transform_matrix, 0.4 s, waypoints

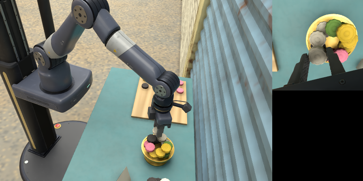R 604 -110 119, 0 1 -100, 50 -87 -1, 36. Base. Camera 699 -669 792, -25 71 -65, 93 37 5
matrix: 0.866 0.499 -0.003 0.604 0.499 -0.866 0.010 -0.110 0.002 -0.010 -1.000 0.119; gripper: 0.036
base: 0.000 0.000 0.000

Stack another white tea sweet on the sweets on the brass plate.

matrix: 0.867 0.499 -0.004 0.604 0.499 -0.866 0.010 -0.110 0.002 -0.011 -1.000 0.097; gripper: 0.033
base: 0.000 0.001 0.000
